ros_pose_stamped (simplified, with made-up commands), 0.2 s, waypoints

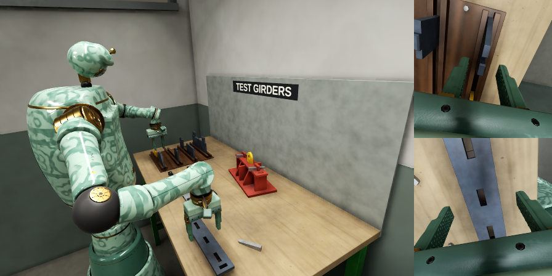R 364 -385 916, 0 1 -100, -99 -15 0, 90. L 289 312 981, 1 0 -100, -99 -16 -1, 40. Base. Camera 238 -953 1440, 26 91 -32, 95 -30 -8
right_pose: {position: {x: 0.3645, y: -0.3852, z: 0.9160}, orientation: {x: -0.760, y: 0.650, z: 0.001, w: 0.003}}
right_gripper: {position: 0.0900}
left_pose: {position: {x: 0.2892, y: 0.3117, z: 0.9811}, orientation: {x: -0.760, y: 0.649, z: -0.003, w: 0.001}}
left_gripper: {position: 0.0399}
base: {forward: 0.0000, left: 0.0000, turn_left: 0.000}

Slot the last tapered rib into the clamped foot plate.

right_pose: {position: {x: 0.3642, y: -0.3852, z: 0.9164}, orientation: {x: -0.760, y: 0.650, z: 0.001, w: 0.003}}
left_pose: {position: {x: 0.2886, y: 0.3127, z: 0.9667}, orientation: {x: -0.761, y: 0.649, z: -0.003, w: 0.001}}
base: {forward: -0.0001, left: 0.0001, turn_left: 0.000}
